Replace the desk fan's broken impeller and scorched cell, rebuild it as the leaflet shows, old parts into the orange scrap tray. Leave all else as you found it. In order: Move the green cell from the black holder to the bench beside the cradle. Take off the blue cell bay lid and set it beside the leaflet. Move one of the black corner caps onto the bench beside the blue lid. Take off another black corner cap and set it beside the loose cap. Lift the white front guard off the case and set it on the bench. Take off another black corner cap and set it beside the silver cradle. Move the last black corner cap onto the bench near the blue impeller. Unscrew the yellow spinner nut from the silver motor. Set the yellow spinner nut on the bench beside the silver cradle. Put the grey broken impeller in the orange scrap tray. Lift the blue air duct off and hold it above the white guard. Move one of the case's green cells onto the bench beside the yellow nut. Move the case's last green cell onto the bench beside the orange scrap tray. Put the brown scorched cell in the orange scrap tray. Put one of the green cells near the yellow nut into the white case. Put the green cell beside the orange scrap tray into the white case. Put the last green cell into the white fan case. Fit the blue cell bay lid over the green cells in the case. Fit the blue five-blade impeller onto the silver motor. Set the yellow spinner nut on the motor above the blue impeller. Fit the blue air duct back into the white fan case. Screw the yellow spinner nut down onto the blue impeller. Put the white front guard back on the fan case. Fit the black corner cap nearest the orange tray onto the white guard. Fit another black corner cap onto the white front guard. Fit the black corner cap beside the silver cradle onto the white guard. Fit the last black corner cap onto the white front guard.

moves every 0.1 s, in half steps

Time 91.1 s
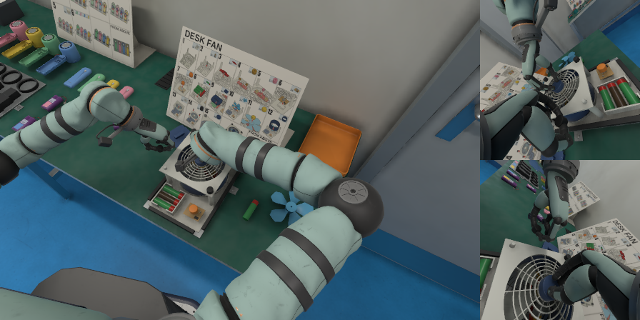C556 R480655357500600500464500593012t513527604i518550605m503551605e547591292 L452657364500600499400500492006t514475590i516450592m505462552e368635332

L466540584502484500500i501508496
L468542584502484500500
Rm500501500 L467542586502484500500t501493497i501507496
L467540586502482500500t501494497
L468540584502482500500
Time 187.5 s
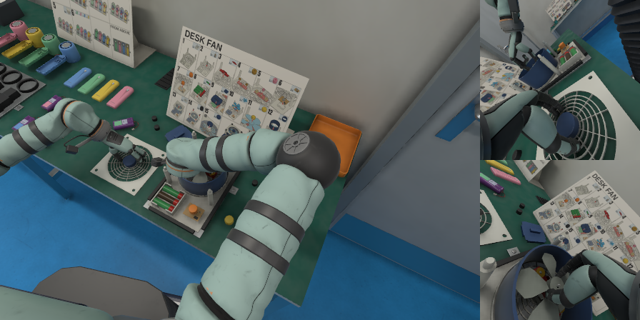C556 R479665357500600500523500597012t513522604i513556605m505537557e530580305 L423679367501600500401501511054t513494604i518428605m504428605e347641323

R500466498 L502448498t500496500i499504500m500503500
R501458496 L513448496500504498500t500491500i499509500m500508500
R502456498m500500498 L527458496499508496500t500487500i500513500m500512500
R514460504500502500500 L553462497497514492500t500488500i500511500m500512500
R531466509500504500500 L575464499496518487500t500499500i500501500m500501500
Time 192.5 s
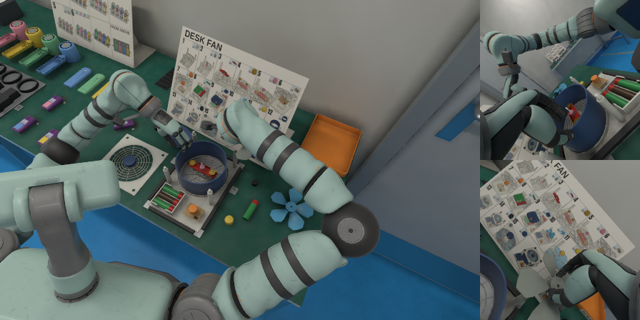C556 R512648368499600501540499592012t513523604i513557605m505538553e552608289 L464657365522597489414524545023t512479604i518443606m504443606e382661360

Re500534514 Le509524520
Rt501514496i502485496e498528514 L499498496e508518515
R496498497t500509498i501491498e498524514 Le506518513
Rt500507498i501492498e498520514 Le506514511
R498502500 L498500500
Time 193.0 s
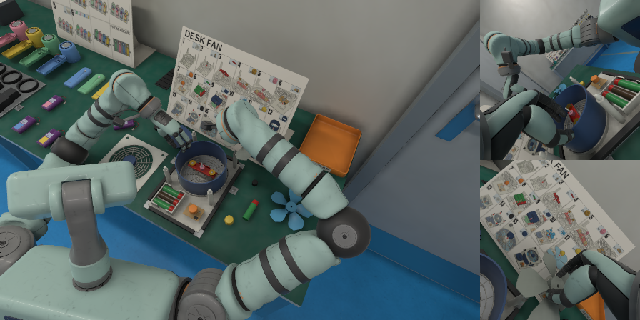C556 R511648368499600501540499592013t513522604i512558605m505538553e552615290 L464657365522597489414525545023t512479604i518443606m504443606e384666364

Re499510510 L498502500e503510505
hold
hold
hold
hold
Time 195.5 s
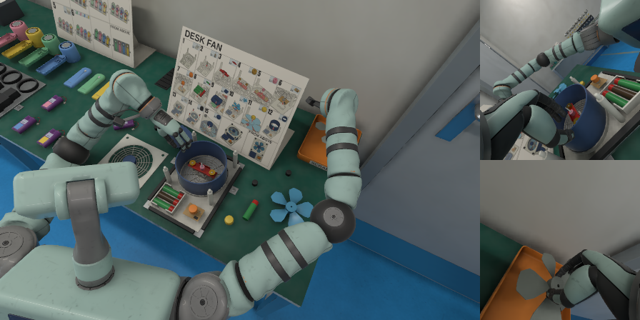C556 R585663392499600502577499564012t512523604i514557605m505538553e555632302 L464657365522597489414525545023t512479604i518443606m504443606e384667365

R521552525502504498500
R510528514t503517495
hold
R498498500500502500500t502514496i501485496
Rt501509498i500491498
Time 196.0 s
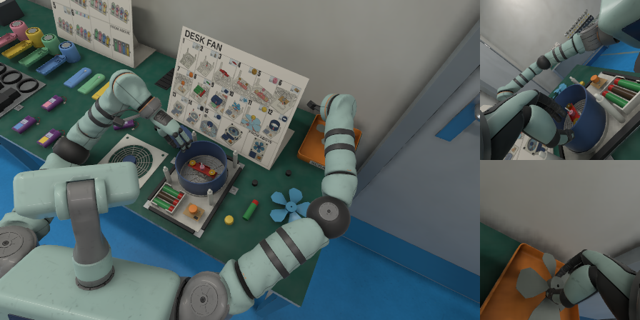C556 R587668395499600503578499562012t513523604i513557605m505538553e555636305 L464657365522597489414525545023t512479604i518443606m504443606e384667365

R496498499t501507499i500493499
hold
hold
hold
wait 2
R498500500
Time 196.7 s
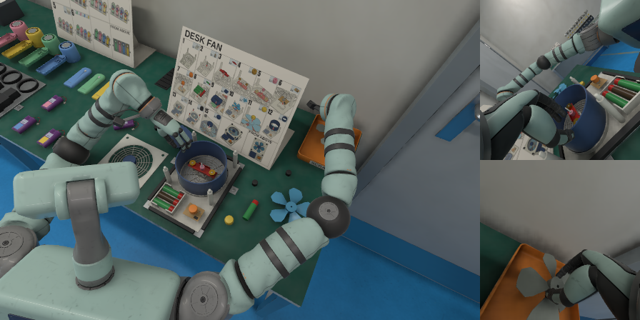C556 R587668395499600503578499562013t513522605i512558605m505538553e555635305 L464657365522597489414525545023t512479604i518443606m504443606e384667365

hold
R496500499
hold
hold
hold
L498512500
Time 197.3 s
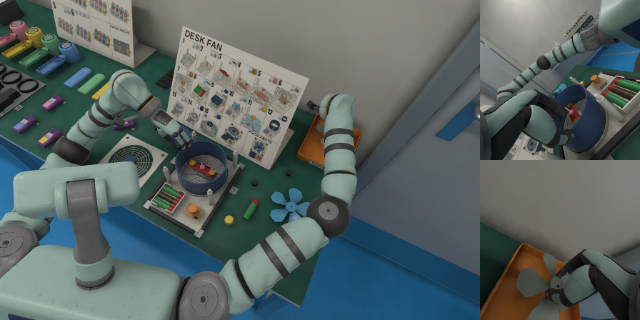C556 R587669395499600503578499562013t513522605i512558605m505538553e555636306 L465657365522597489414525545023t512479604i518443606m504443606e384667365

L500524500
R494494497 L496498499500500500500
R494492497t500507498i502492498
hold
hold
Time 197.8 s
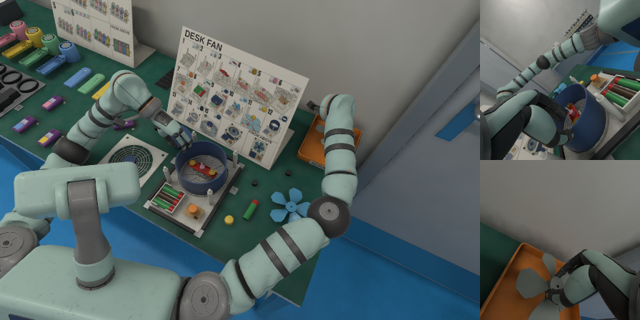C556 R587669395499600503578499562013t513522604i513557605m505538553e555635306 L465657365522597489414524545023t512479604i518443606m504443606e384667365

hold
hold
hold
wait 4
R496512499
R494530501500498498500
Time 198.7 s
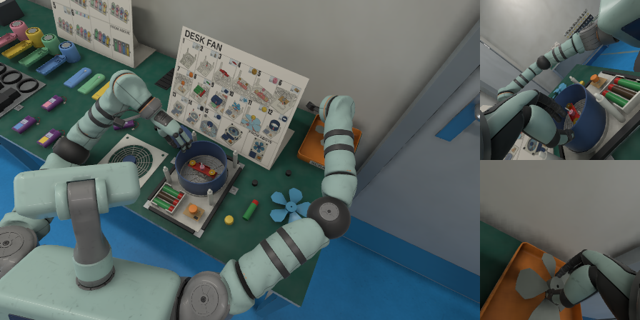C556 R587671395500600503578498562013t513522604i513557605m505538553e555636305 L465657365522597489414524545023t512479604i518443606m504443606e384667365

R494534499
R496528499
R496520499
R496512499t500506499i500495499
Rt500502500i500498500
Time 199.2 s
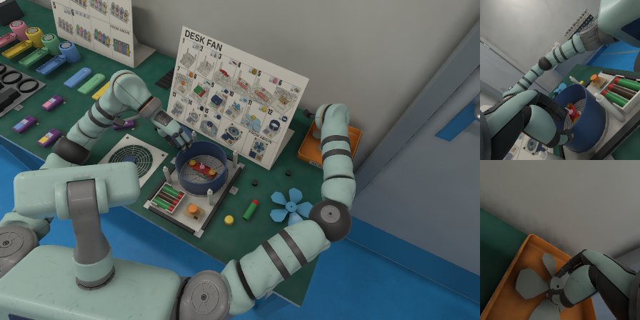C556 R587677395500600503578498563014t513521604i513557605m505538553e556639305 L465657365522597489414524545023t512479604i518443606m504443606e384667365

Rt500499500i500501500
R496498497t500499500i500501500
Rt500498500i500502500
Rt500497500i500502500
Rt500493500i500505500m500500501
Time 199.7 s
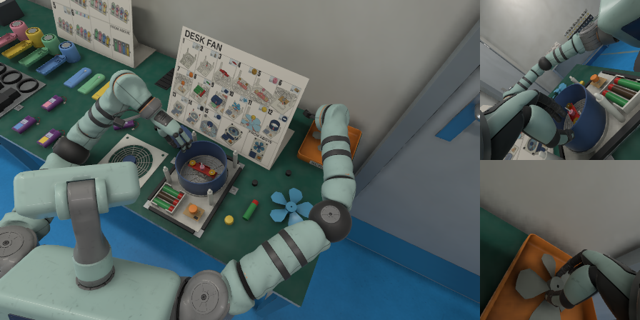C556 R587678395500600503578498563017t513519605i513560606m505538553e556639304 L465657365522597489414524545023t512479604i518443606m504443606e384667365

Rt500493500i500506500m500499505
Rm500500505
Rm500500505
Rm500500505
hold
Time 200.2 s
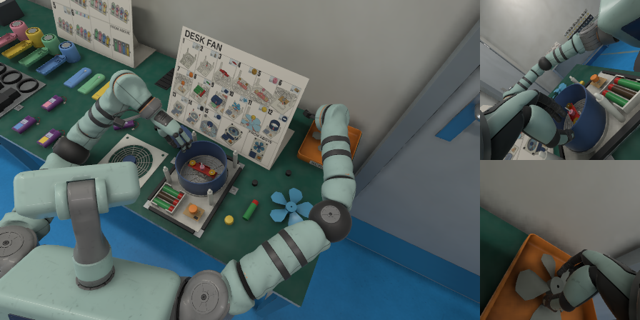C556 R587678395500600503578498563026t513512605i513566606m505537560e556639304 L465657365522597489414524545023t512479604i518443606m504443606e384667365

hold
Rm500500501
Rm500500501
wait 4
R498494498
hold
hold
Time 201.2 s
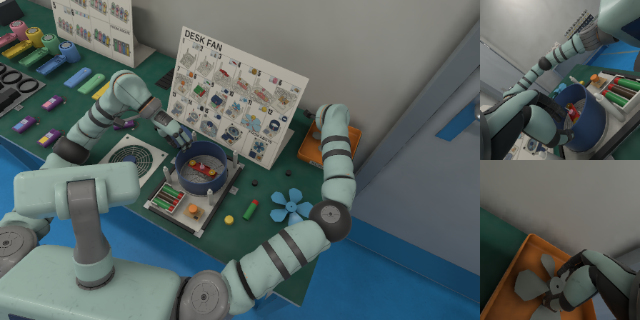C556 R587677395500600503578498563027t513512605i513566606m505537562e556639304 L465657365522597489414524545023t512479604i518443606m504443606e384667365

hold
R496466499
R494436497
R487414492
R482402485500498500500
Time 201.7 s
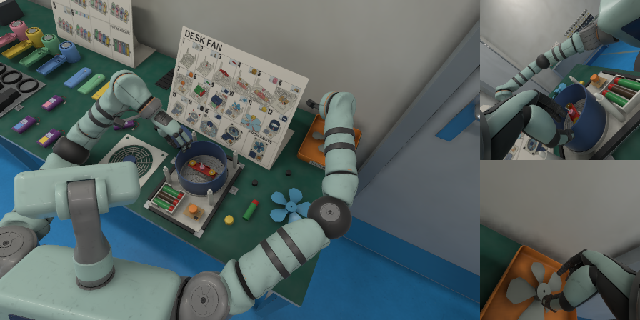C556 R586663394500600503578498563027t513512605i513566606m505537562e555634305 L465657365522597489414524545023t512479604i518443606m504443606e384667365

R479398481500496500500
R473404476500496500500
R459422462500494500500
R445444448498490500500
R434472436498488500500
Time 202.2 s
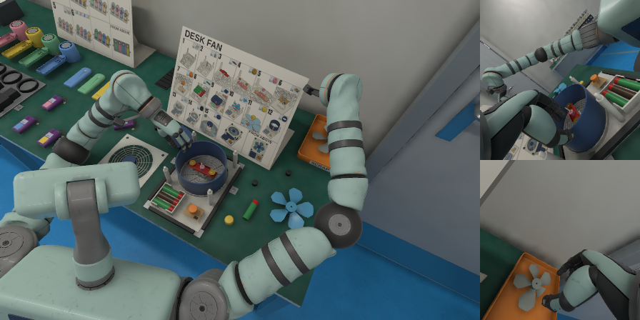C556 R575643384500600504573498568027t513512605i513566606m505537562e555626298 L465657365522597489414524545023t512479604i518443606m504443606e384667365

R427496429498486500500
R422506426496486499500
R422508426496486501500
R422508426496486501500
R422508426496486501500
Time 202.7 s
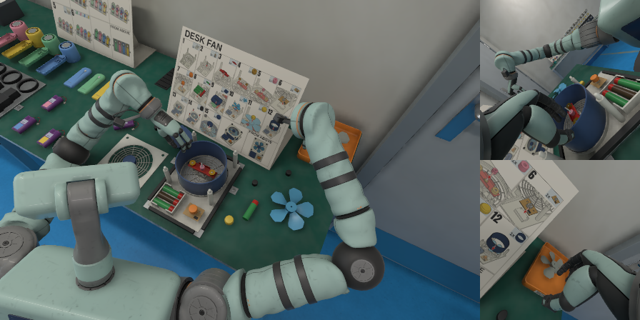C556 R557645366501600503565497576027t513512605i513566606m505537562e562629280 L465657365522597489414524545023t512479604i518443606m504443606e384667365

R420508424496486501500
R420508424496486501500
R420508426496486501500
R422508426496484501500
R422508426498484502500
